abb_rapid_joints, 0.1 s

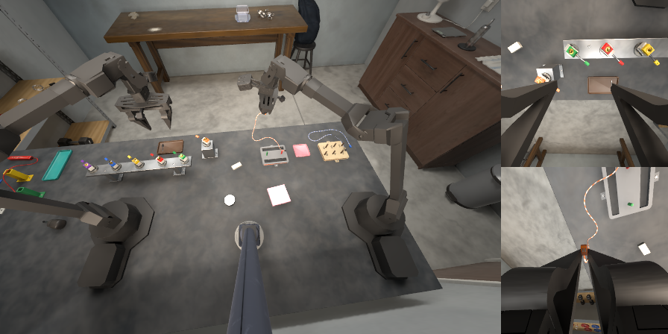R joints 47 34 47 -2 86 -35, 448 -67 188, 17 14 -97, -98 15 -15, 6. L joints 31 -8 97 2 91 32, 331 301 234, -1 -3 -100, -2 100 -3, 66. Camera -92 -2 653, 51 -1 -86, -2 -100 0
T_ROB_R: MoveAbsJ [46.8,34.1,47.5,-1.8,85.6,-35.4], vmax, fine, tool0;
T_ROB_R: g_MoveTo 6.2;
T_ROB_L: MoveAbsJ [30.8,-7.7,96.9,1.8,90.7,31.8], vmax, fine, tool0;
T_ROB_L: g_MoveTo 66.0;

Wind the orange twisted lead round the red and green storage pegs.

T_ROB_R: MoveAbsJ [50.6,32.2,47.1,-1.8,78.1,-34.8], vmax, fine, tool0;
T_ROB_R: g_MoveTo 1.6;
